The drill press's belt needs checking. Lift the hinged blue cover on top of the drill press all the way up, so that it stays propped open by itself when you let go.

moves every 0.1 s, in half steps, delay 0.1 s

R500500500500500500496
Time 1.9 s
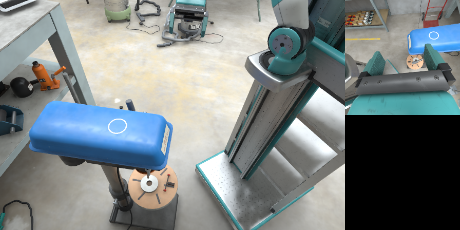C552 R516602415489547412401497511094e562529445

R494512497
R483528494502500500489
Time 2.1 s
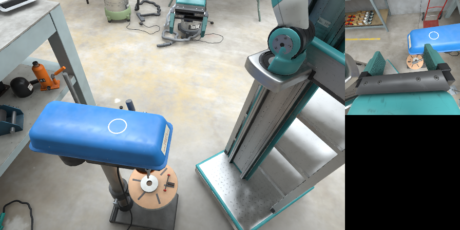C552 R516603415489547412401497511090e562529446

R469550489504500500500
R458570486506502497491
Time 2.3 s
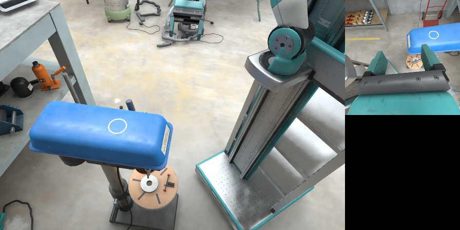C552 R513608414489548413401497510082e558532446

R450586483506502497500
R446596481508502497490
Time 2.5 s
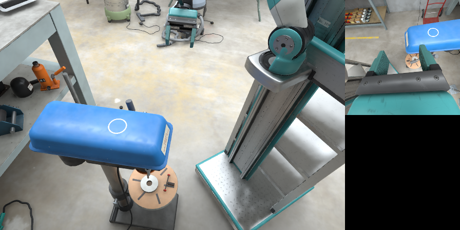C552 R508616412489549414401498511073e552536447

R442598482508502499500
R442600480506502499491
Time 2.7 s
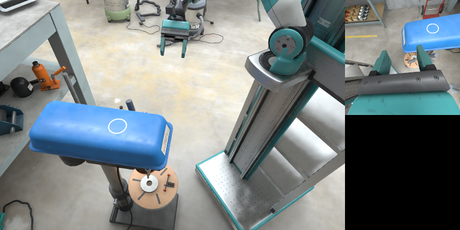C552 R502627410490552415401498511063e545543448

R442598480506504499500
R440602480504504498492
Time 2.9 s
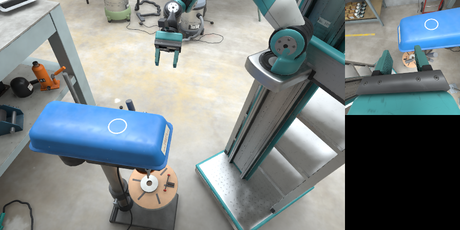C552 R496637408489553416401499512054e537551448

R442600482504502498500
R444602482504502500500
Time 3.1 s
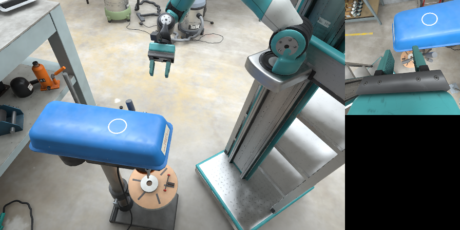C552 R490647406489554417401500513046e531560447

R450594481504502500500
R458582482
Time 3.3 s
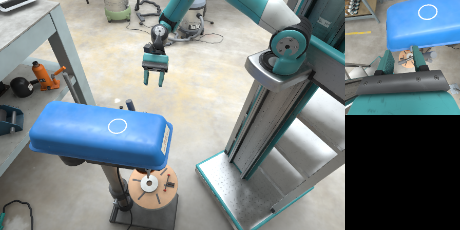C552 R485657404489555417401500513046e526569446

R469566487
R479546490502502500500
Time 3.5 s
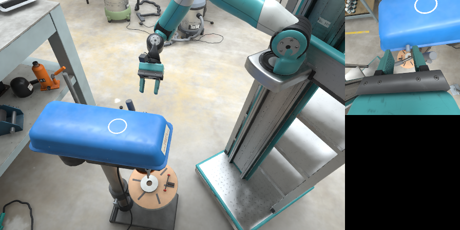C552 R481665403489556418401500513046e523576445

R490526497
R496512498500502500500
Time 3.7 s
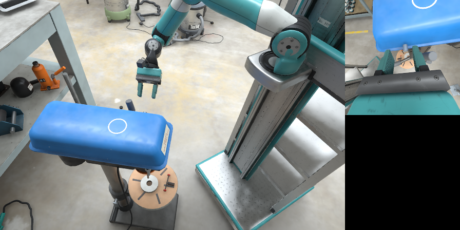C552 R480668402489556418401500514046e521579445

R498502500
hold
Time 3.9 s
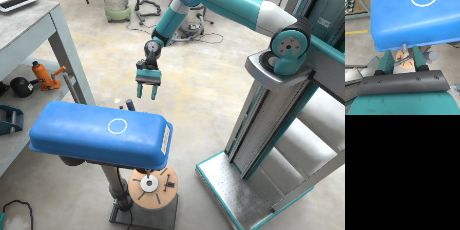C552 R480668402488556418401500514046e521580445

hold
R500500498
R499514492
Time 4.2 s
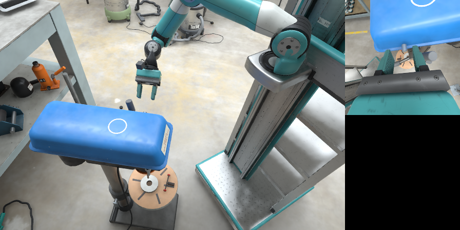C552 R480668402488556418401500514046e521580445

R499532486
R496548478
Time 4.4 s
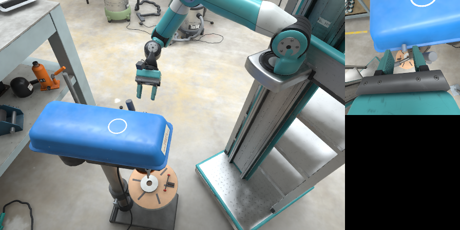C552 R479670401488556418401500514046e520582444

R495554472
R495550472
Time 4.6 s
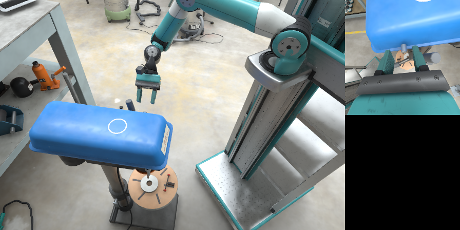C552 R479675399488556418401500514046e519587443

R497540474
R496524482
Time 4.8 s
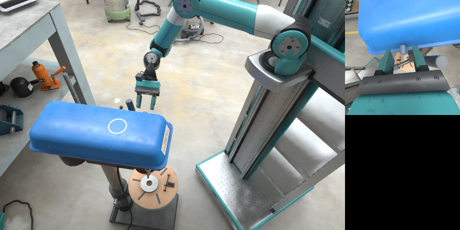C552 R478680396488556418401500514046e518591441

R497514488500502500460
R499506494500502500460
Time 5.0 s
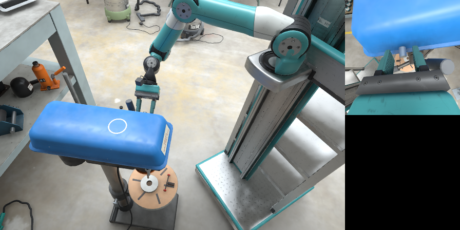C552 R478682394488556418401500514046e517592440

R502504496500500500460
R500502498500500500475
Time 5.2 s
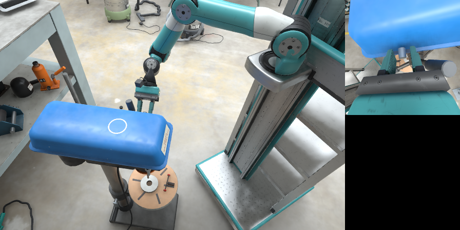C552 R478683394488556418401500515017e517593440

hold
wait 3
R500492498502500500500
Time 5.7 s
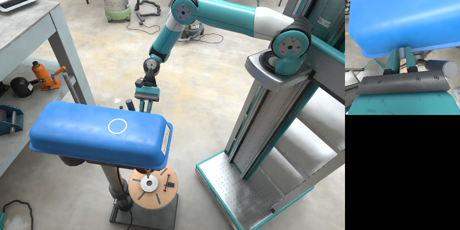C552 R478683394488556418401500515018e517593440

R500480496
R499456492502500500500
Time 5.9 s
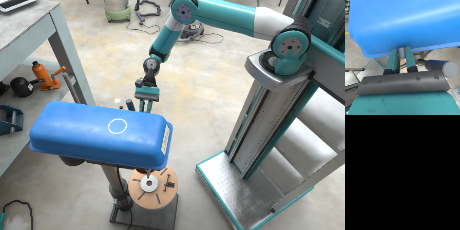C552 R478682393488557419401500515018e517591439

R497438486502500500500
R496420476502500500500
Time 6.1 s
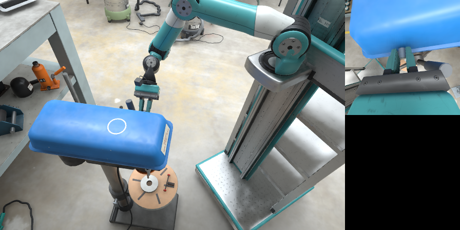C552 R478677392488558420401500515018e517585438

R495408466502500500500
R493400452502500500500
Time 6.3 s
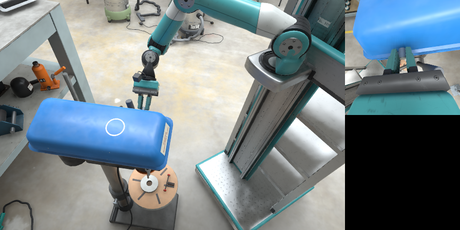C552 R478668390489560421401500514018e518576435

R490396441502500500500
R489402429504500500500
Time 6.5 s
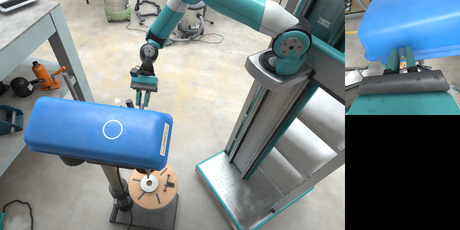C552 R477658384489561422401501515018e520567430

R488410419504500502500
R485418409504500502500
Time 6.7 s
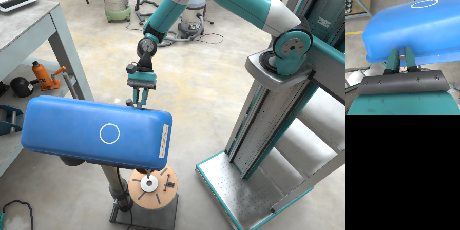C552 R476649377489563423401500515018e523559423

R484430403504500500500
R483442397504502500500
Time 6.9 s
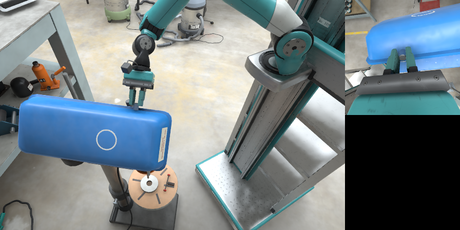C552 R474642368489565425401501515018e525554417

R482450387504500500500
R482464385504500500500
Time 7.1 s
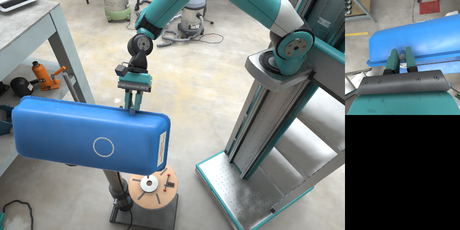C552 R473636358489566426401500515018e526551409

R482474383504500500500
R483488393504500500500
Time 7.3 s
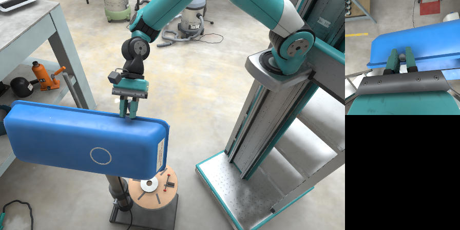C552 R471633346489568428401500515018e527550402

R484498403
R485506415502500500500
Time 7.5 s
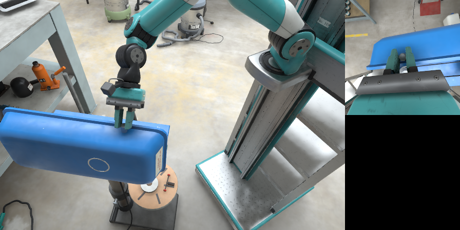C552 R470633336489569429401500515018e527552395

R489510429502500500500
R490512443502500500500
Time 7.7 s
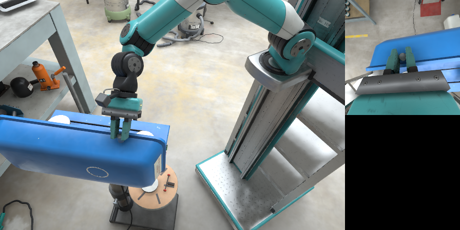C552 R469633328490570429401500515018e527554391

R492512459
R495510468500500500500
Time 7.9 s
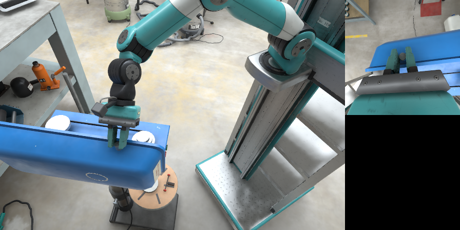C552 R468634324490571430401500515018e526556388

R496508478
R496508484
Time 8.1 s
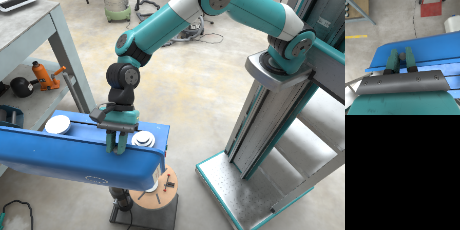C552 R468635322490571430401500515018e526557387

R497506486500500500500
hold
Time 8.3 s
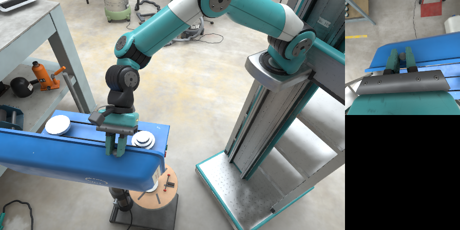C552 R468635321490571430401500514018e526558386

hold
R497504492500500500522
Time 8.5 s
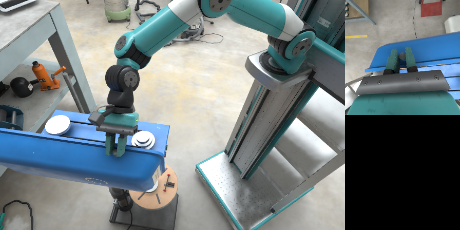C552 R468635321490571430401500514018e526558386

R497502492500500500532
R497500494
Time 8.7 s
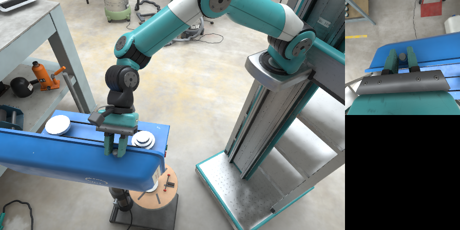C552 R467635320490571430401500514045e526558385

R500494500500500500515
R500490500
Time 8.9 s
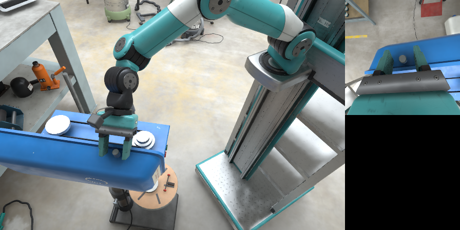C552 R467635320490571430401500514060e526558385

R500482502500500500515
R501468510
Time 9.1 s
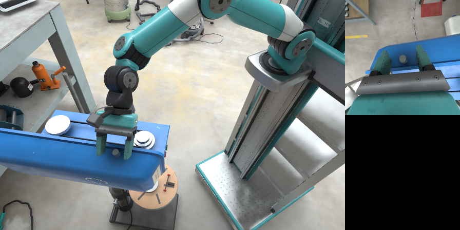C552 R467633320490571430401500514075e526557386

R504454522500500500515
R506434540
